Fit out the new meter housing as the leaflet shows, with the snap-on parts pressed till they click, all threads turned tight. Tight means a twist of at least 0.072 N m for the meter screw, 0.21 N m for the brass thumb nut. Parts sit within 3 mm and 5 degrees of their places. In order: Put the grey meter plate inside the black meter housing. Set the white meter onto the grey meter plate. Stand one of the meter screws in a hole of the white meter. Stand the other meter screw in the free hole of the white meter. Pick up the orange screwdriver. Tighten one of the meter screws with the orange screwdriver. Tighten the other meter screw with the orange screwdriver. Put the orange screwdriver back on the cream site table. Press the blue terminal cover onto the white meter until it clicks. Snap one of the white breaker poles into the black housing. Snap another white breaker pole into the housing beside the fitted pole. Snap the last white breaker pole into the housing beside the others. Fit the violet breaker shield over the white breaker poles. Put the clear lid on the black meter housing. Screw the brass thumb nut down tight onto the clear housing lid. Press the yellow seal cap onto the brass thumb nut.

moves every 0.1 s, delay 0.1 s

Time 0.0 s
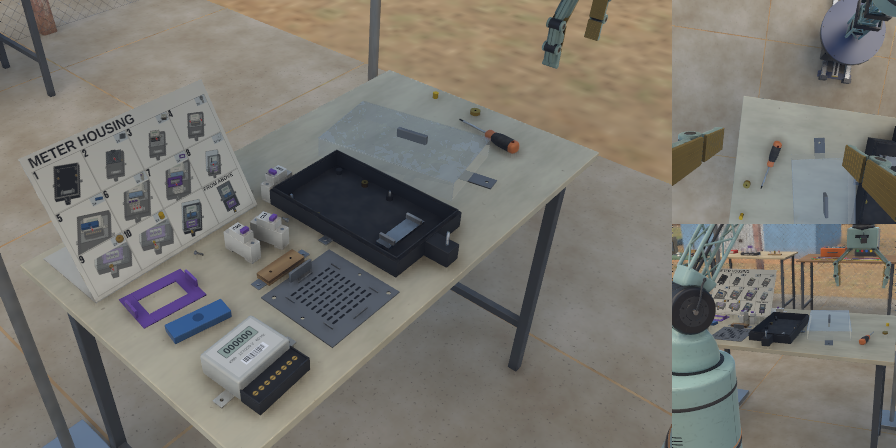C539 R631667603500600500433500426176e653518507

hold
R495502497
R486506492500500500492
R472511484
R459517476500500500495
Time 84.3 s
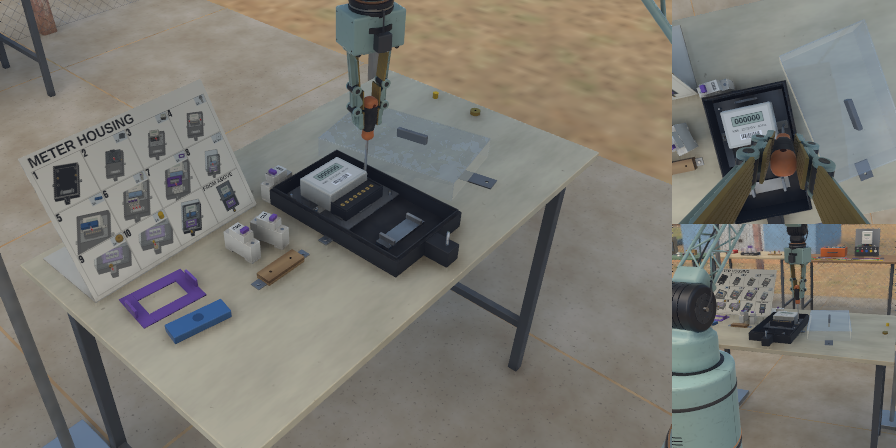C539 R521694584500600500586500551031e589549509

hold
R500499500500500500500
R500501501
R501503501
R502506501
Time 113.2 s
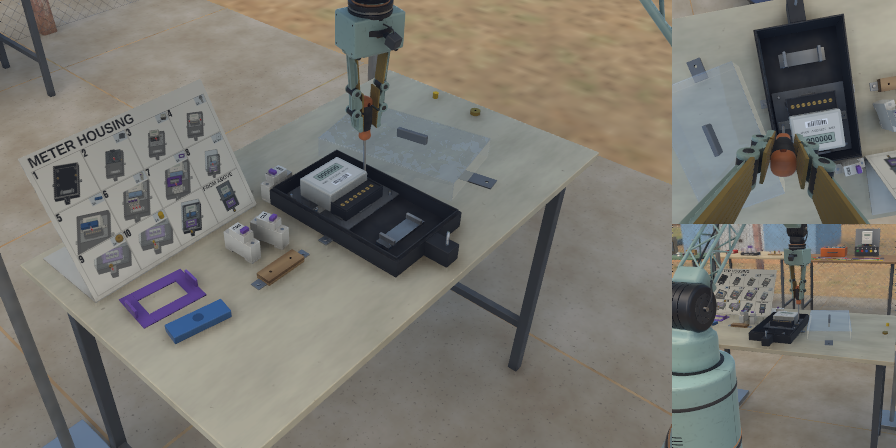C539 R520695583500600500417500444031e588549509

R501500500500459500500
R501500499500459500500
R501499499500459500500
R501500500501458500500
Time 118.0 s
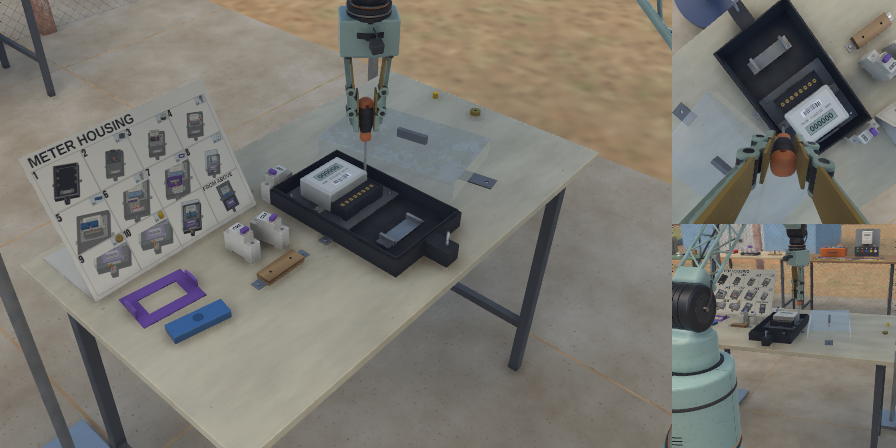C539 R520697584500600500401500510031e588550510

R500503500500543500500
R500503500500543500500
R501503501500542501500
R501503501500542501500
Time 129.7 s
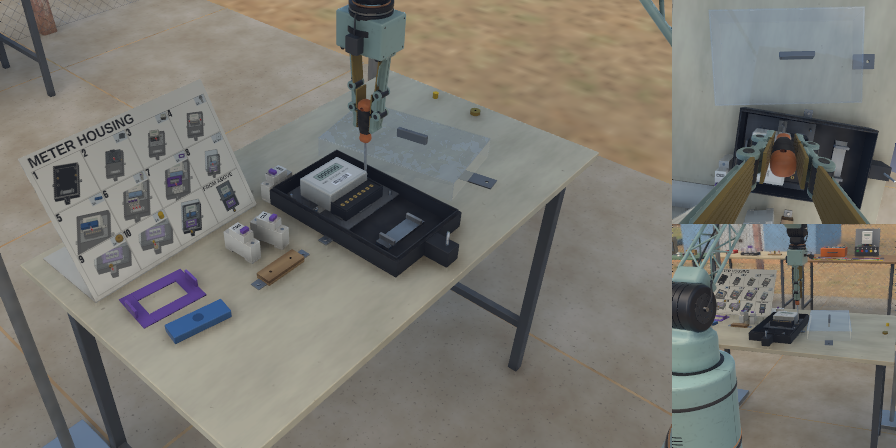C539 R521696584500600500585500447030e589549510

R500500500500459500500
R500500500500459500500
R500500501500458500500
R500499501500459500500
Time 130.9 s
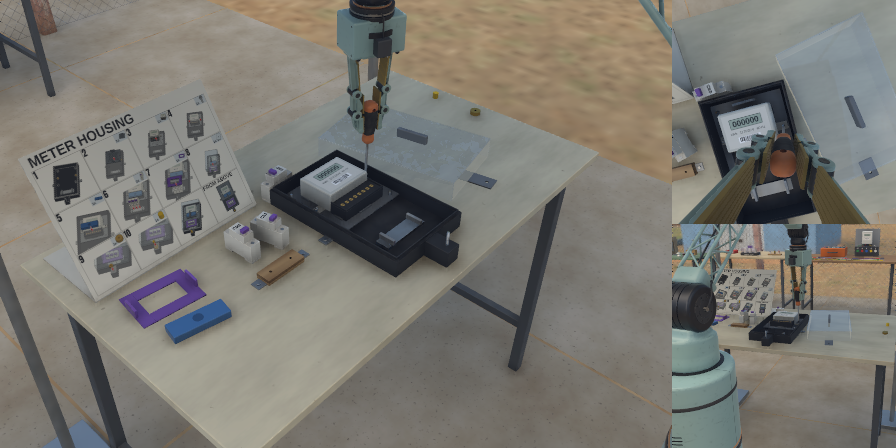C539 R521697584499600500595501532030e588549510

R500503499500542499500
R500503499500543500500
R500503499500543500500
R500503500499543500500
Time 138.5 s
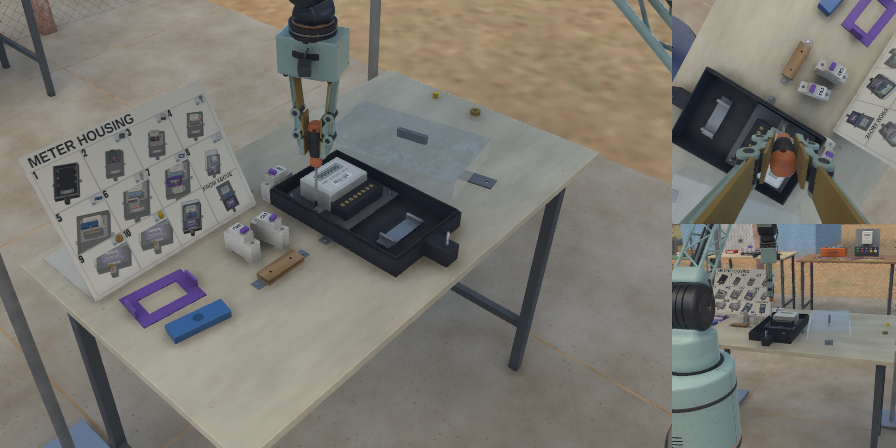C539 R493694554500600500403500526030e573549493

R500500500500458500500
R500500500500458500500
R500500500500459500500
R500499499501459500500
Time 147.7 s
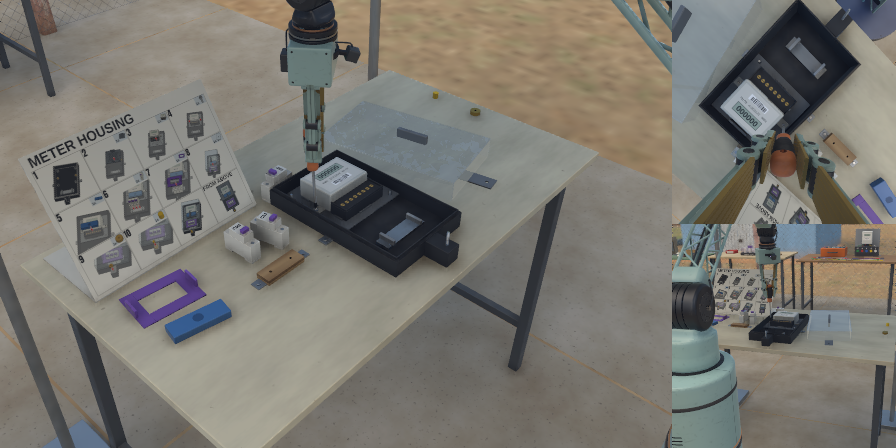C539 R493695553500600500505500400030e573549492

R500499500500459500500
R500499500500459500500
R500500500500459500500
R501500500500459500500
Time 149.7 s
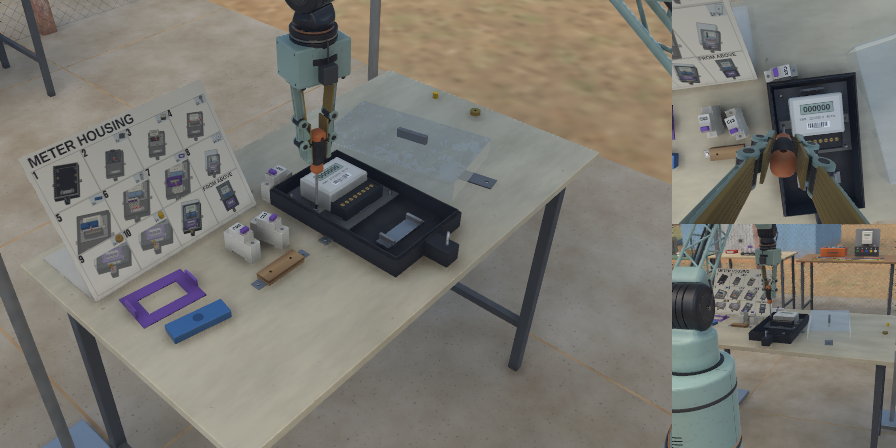C539 R493696554500600500590500543030e573549493

R500503500500542500500
R500503500500542500500
R500503500500542500500
R500503500500542500500
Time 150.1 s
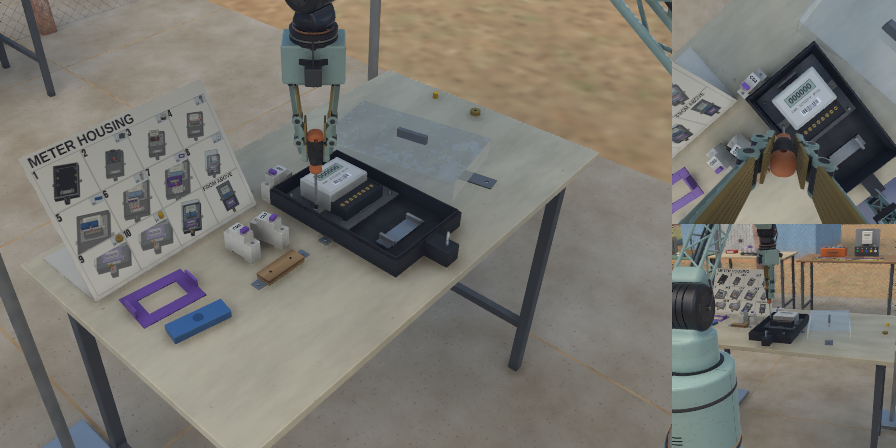C539 R493696554500600500599500484030e573549493

R500503499500542500500
R500503499500543500500
R500503499500543500500
R499503500499542500500
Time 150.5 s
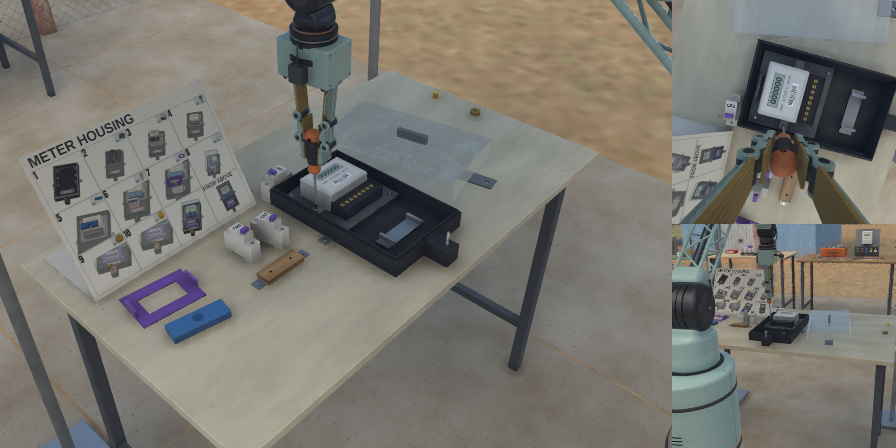C539 R493696553500600500571500430030e573549492

R500503500500542500500
R499503500500542500500
R500503500500543500500
R500503500500543500500
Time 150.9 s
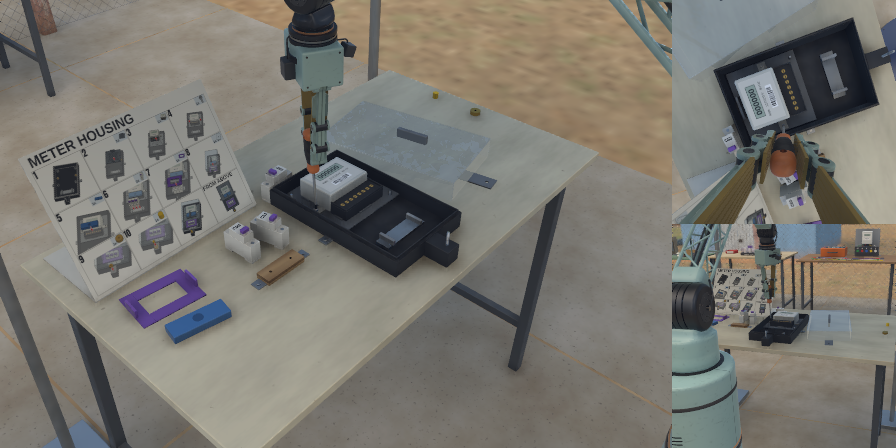C539 R493696553500600500519500402030e572550493

R500503500500542500500
R499503500500542500500
R499503500500542500500
R500503500500542500500
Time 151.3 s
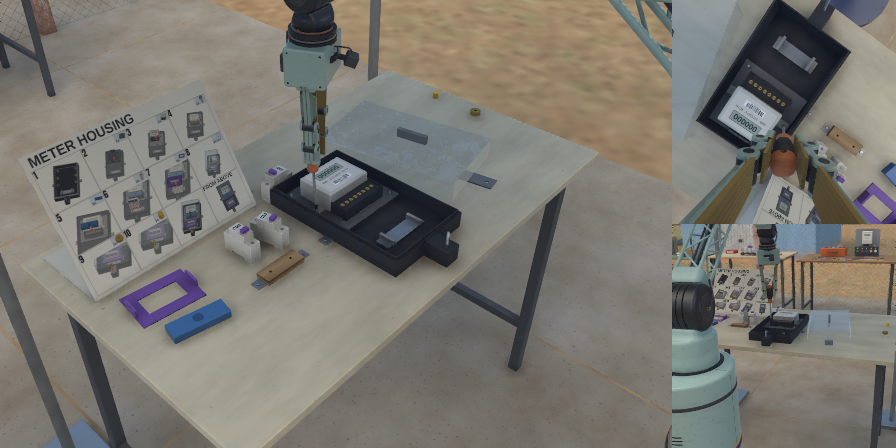C539 R493696553500600500459500409030e572550493

R500503500500543501500
R500503500500543501500
R500503501500542500500
R500503500500542500500
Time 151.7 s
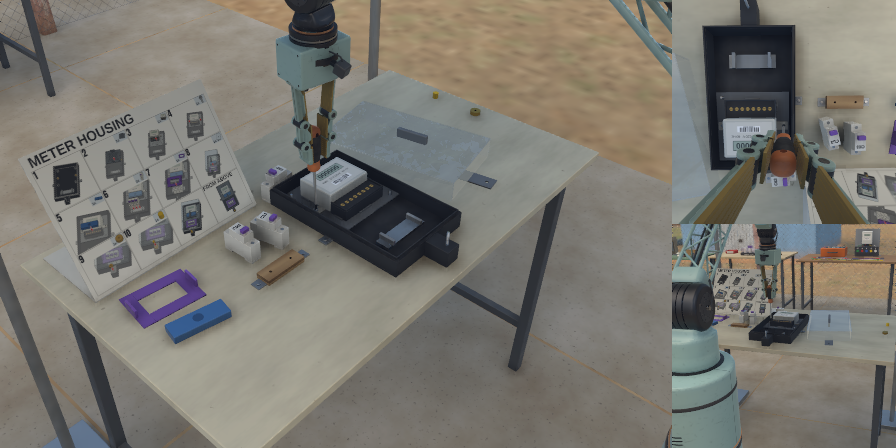C539 R493696554500600500414500449030e572550493

R500503500500542500500
R500503500500542500500
R500503501500543500500
R500503500500543500500
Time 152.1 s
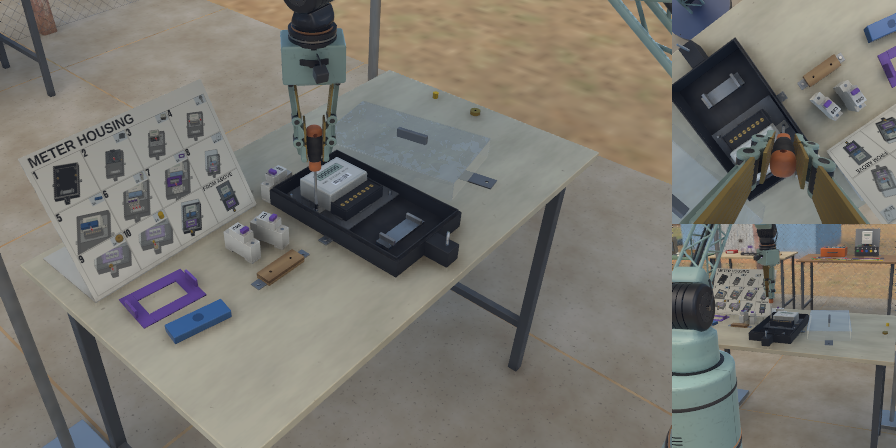C539 R493696554500600500400500508030e572550493

R501503500500542501500
R500503500500542500500
R500503500500543500500
R500503500500542500500
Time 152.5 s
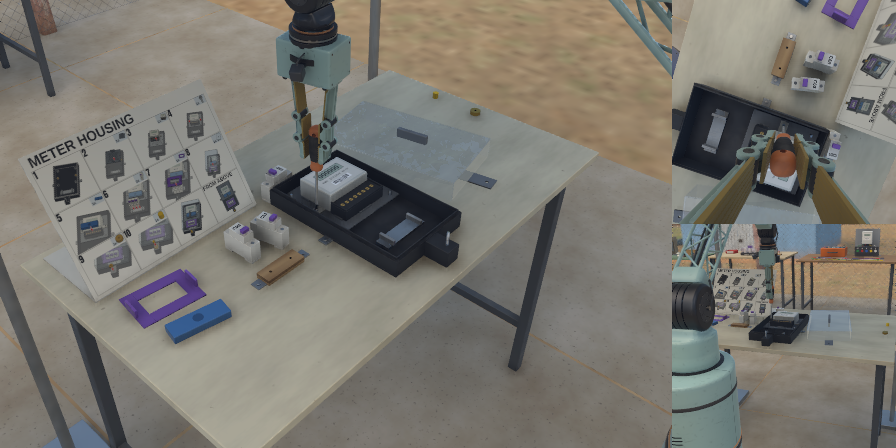C539 R493696554500600500423500564030e572550493

R501503500500536501500
R501503500500528501500
R500503500500516500500
hold
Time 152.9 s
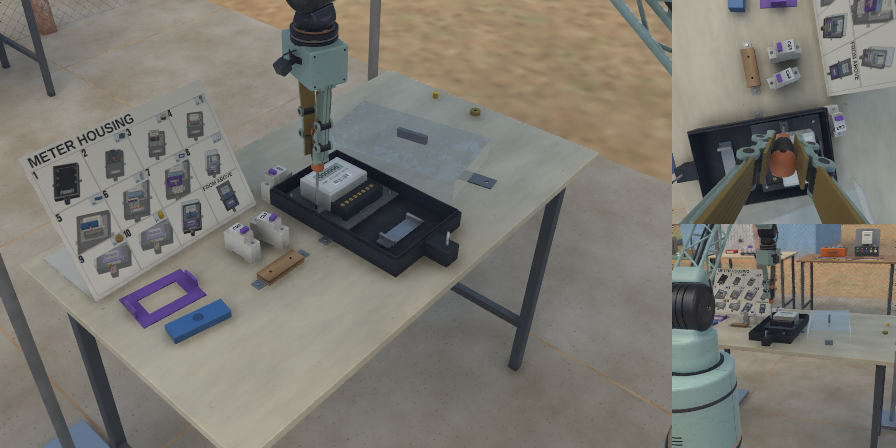C539 R493696554500600500454500589030e573550493

R500503500500502500500
R500503500
hold
hold
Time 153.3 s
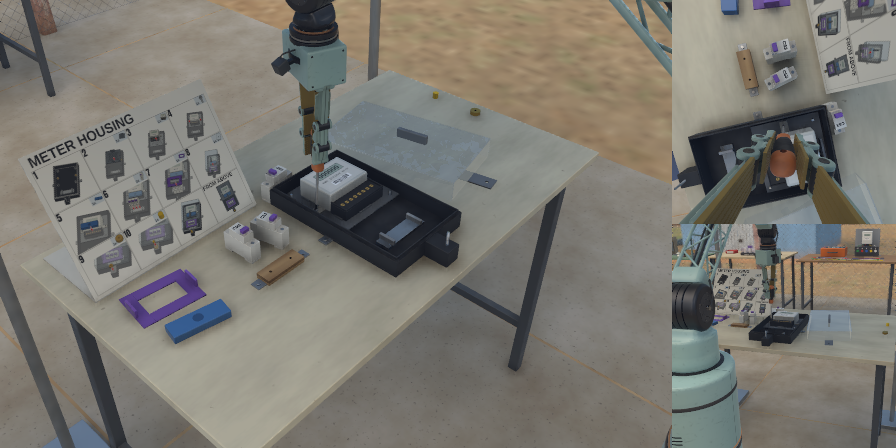C539 R493696554500600500456500590030e573550493

R500499500
R500496500500498500500
R500496500500489500500
R500497500500479500500
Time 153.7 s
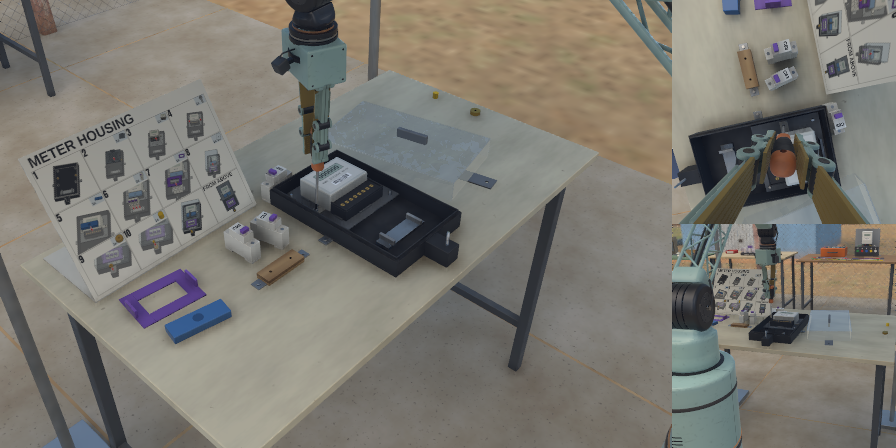C539 R493696554500600500453500588030e573549493

R500500500500469500500
R500500500500462500500
R499500500500459500500
R499499500500459500500
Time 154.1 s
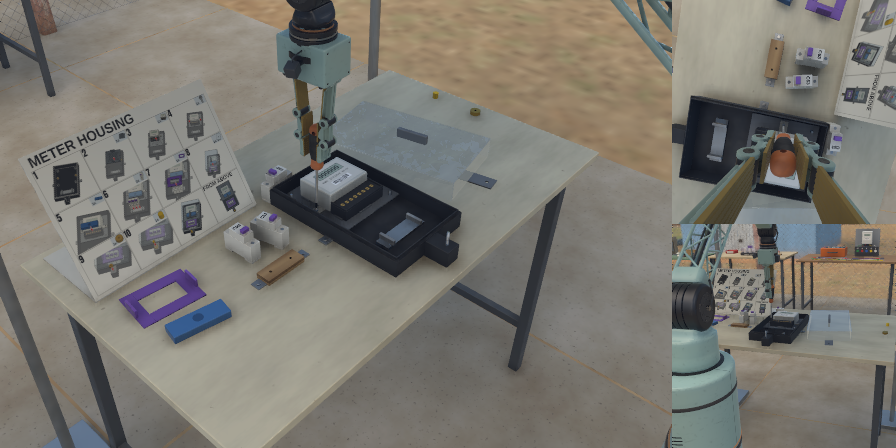C539 R493695554500600500413500550030e573549493

R500499499500459500500
R500500499500459500500
R500500500500459500500
R500500500500459500500
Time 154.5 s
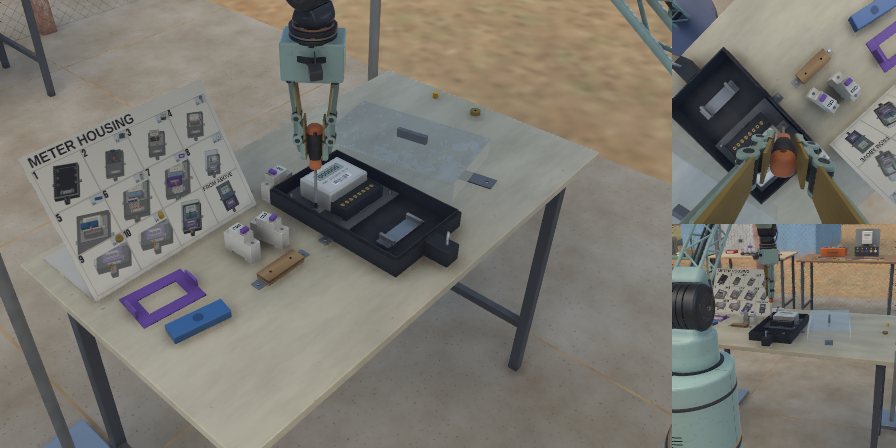C539 R493695554500600500400500499030e573549493

R500500500500458500500
R500500500500458500500
R500500500500459500500
R500500499500459500500
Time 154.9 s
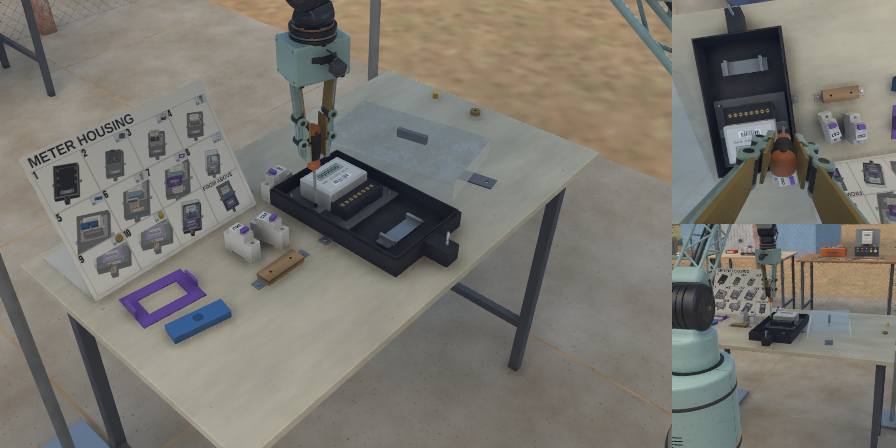C539 R493695554500600500419500442030e573549493

R500500499500459500500
R500499500501458500500
R500499500500458500500
R501499499500459500500
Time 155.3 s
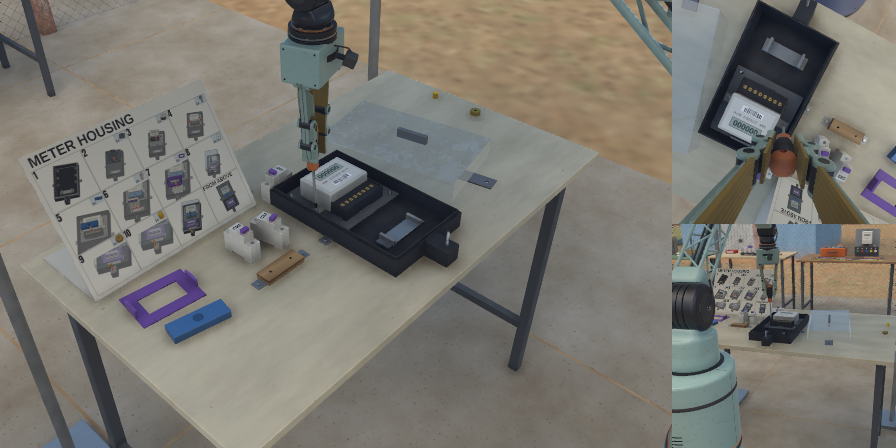C539 R493695554500600500467500406030e573549492

R501500500500459500500
R500500500500459500500
R500500500500459500500
R500500500500458500500
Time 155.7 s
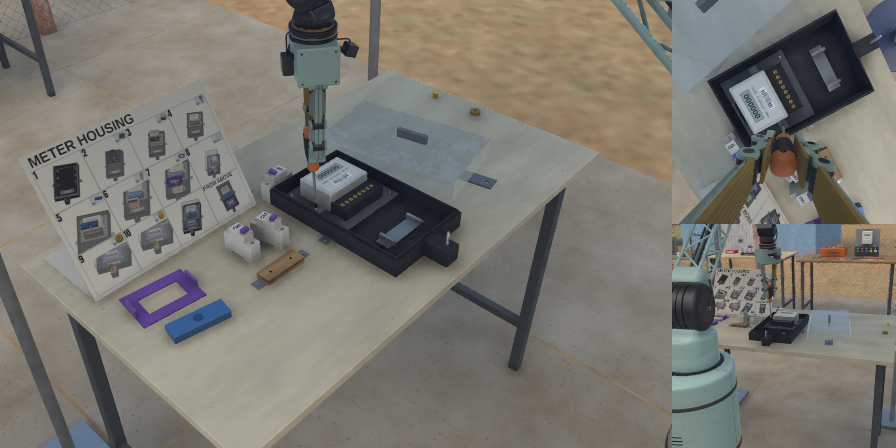C539 R493695553500600500534500406030e573549493

R501500500500458500500
R500499500500459500500
R500500500500459500500
R500500500500459500500
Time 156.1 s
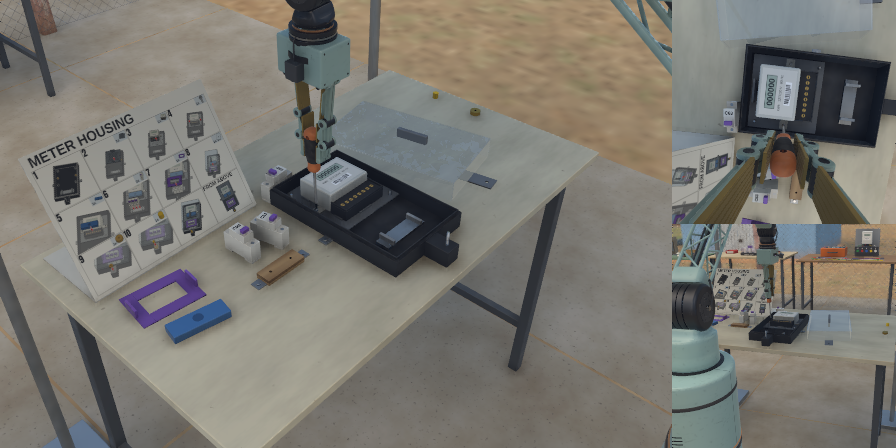C539 R493695553500600500577500437030e573549492

R500500500500458500500
R500499500500458500500
R500499500500459501500
R500500501500459501500
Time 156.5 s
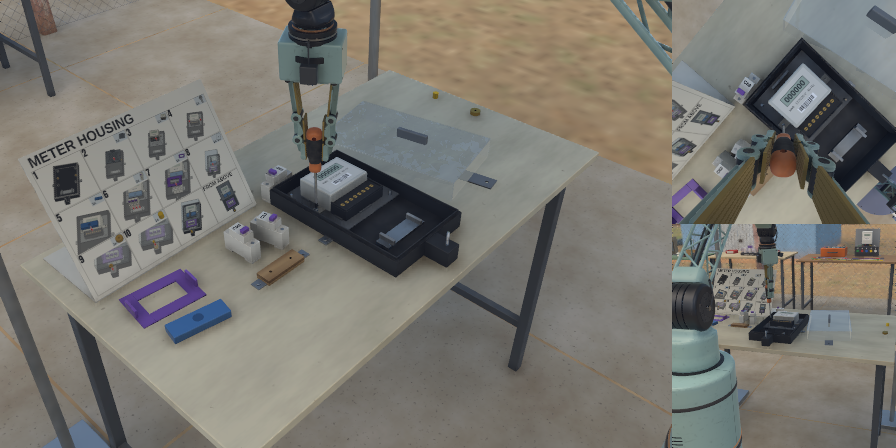C539 R493695553500600500600500501030e573549492

R501500501500459500500
R500500501500460500500
R500500500500465500500
R500500500500472500500
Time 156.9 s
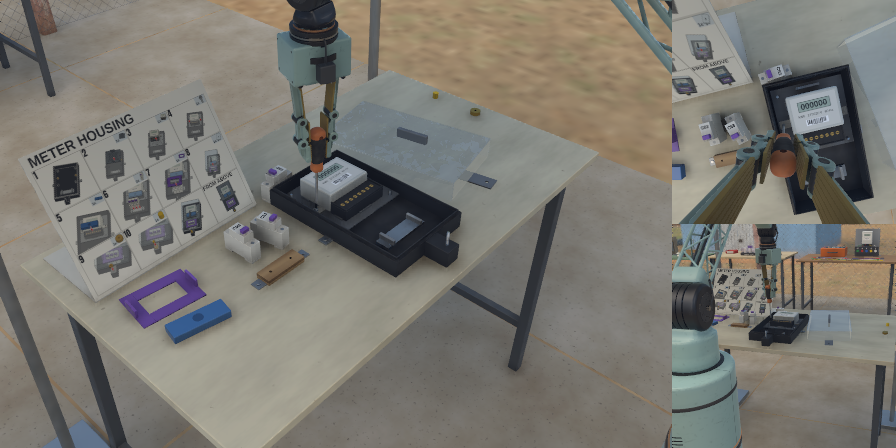C539 R493695554500600500587500550030e573549493

R500503500500484500500
R500506500500496500500
R500506500500510500500
R500504500500522500500
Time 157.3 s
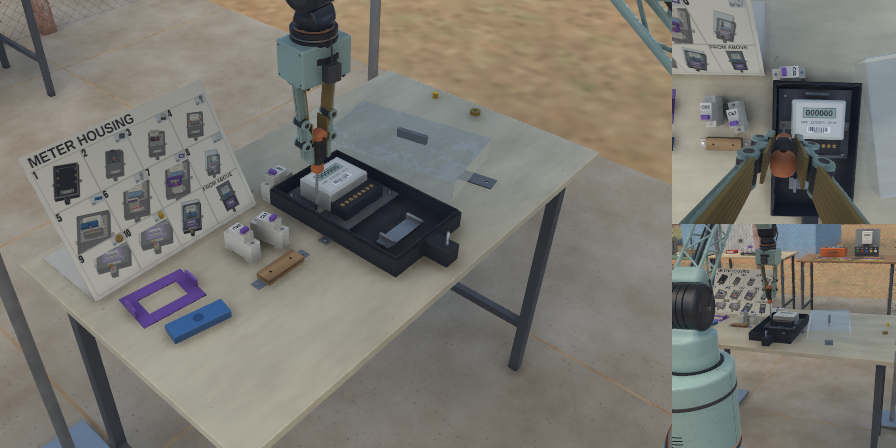C539 R493696554500600500579500562030e573549493

R500504500500532500500
R500504500500538500500
R500503499500542500500
R500503499500543500500
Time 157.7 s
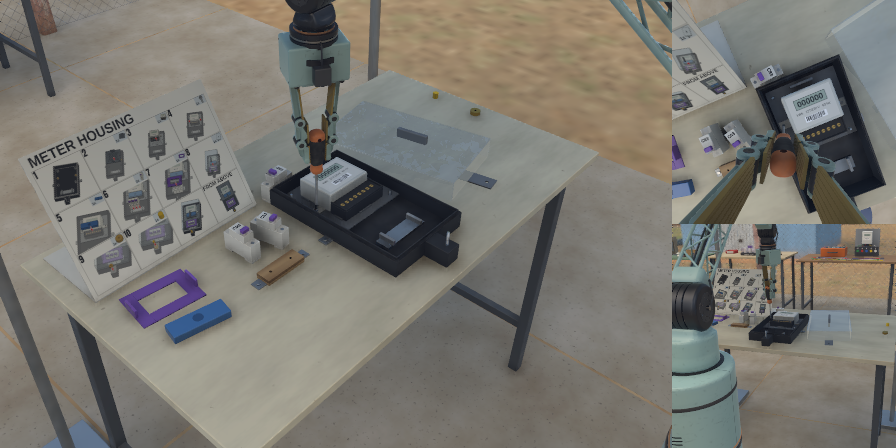C539 R493697554500600500599500515030e573550493

R500503499500542500500
R500503500500542500500
R500503500499542500500
R500503500500542500500
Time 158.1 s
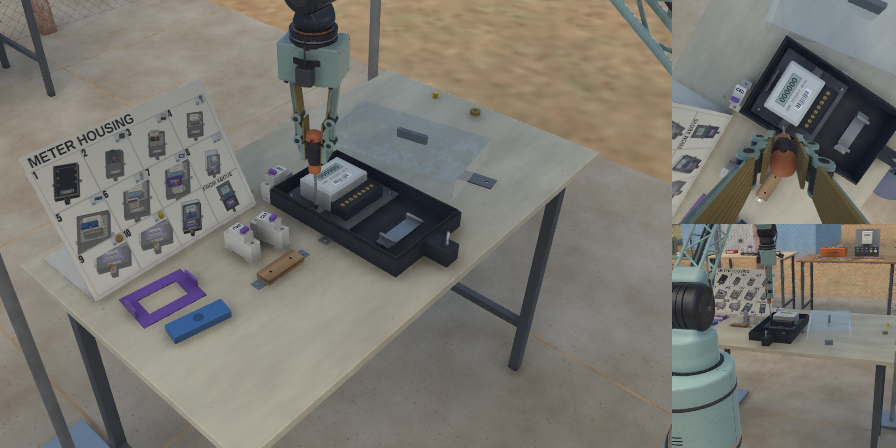C539 R493697554500600500589500455030e573550493

R500503500500543500500
R499503499500543500500
R500503500500542500500
R500503500500542500500
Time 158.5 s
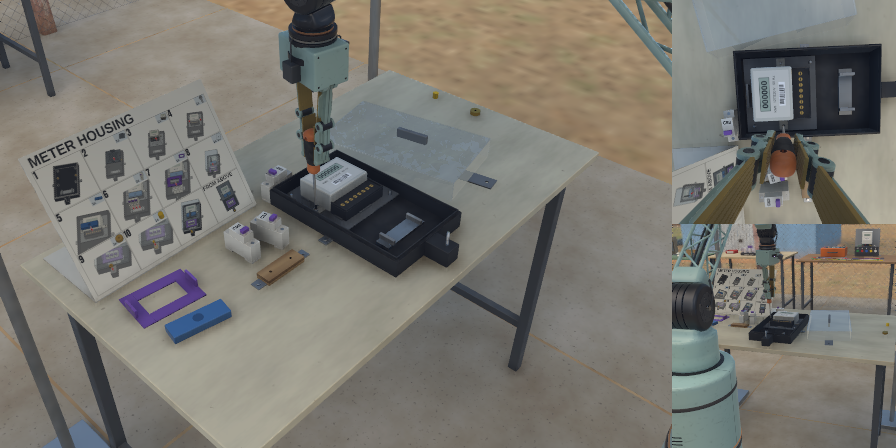C539 R493697553500600500547500412030e573550493

R500503500500542500500
R499503500500542500500
R500503500500543500500
R500503500500543500500
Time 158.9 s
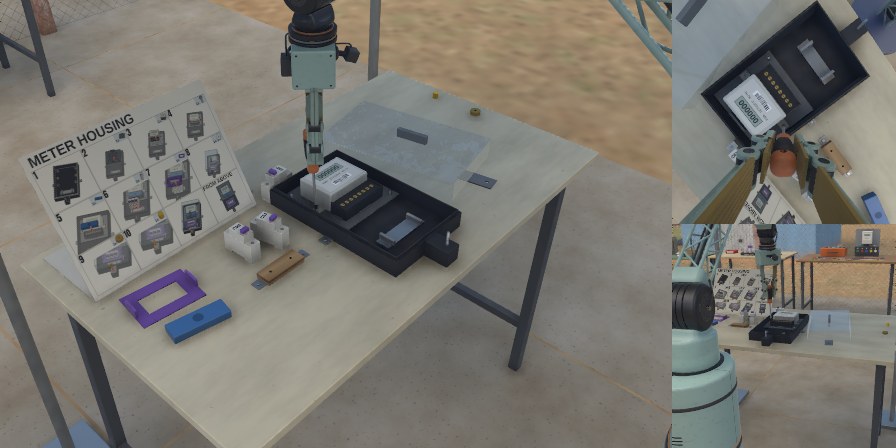C539 R493697553500600500488500401030e572550493

R500503500500543500500
R500503500500542500500
R500503500500542500500
R500503500500542500500
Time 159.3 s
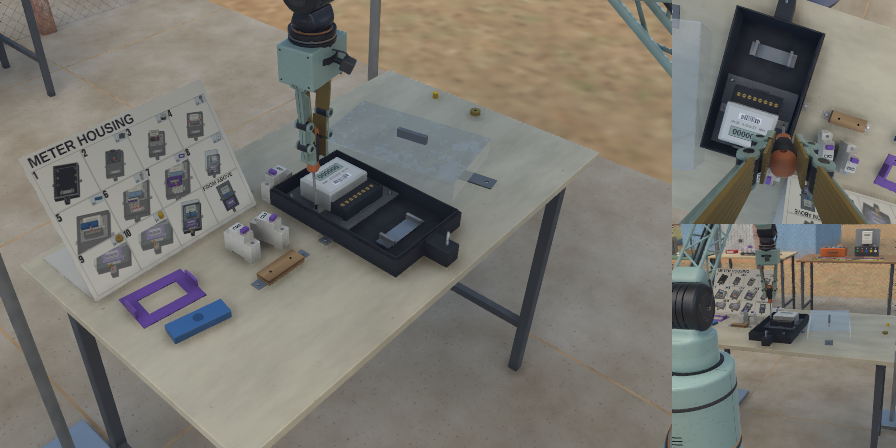C539 R493697553500600500433500425030e572550493

R500503500500543500500
R500503500500542500500
R500503500500542500500
R500503501500543500500
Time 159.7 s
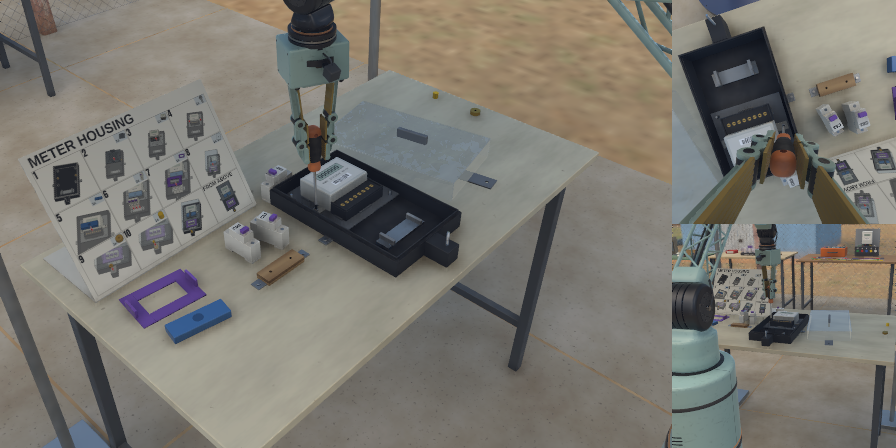C539 R493697554500600500403500477030e572550493

R500503501500543500500
R501503500500542501500
R501503500500542501500
R501503500500542500500
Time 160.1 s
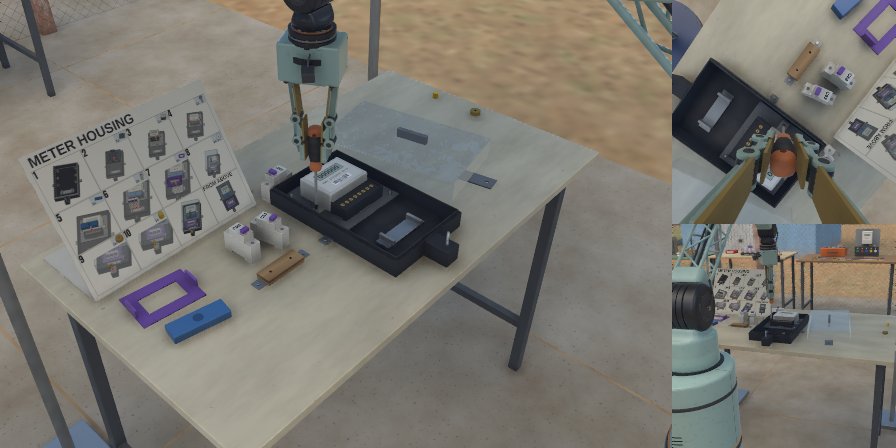C539 R493697554500600500405500530030e572550493

R500503500500542500500
R500503500500541500500
R500503500500536500500
R500503500500529500500
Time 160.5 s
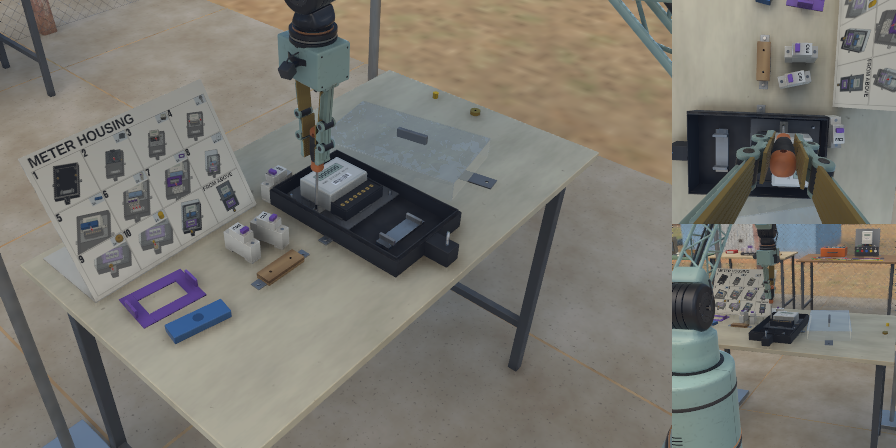C539 R493697554500600500443500582030e572550493

R500503500500517500500
hold
R500503500
hold
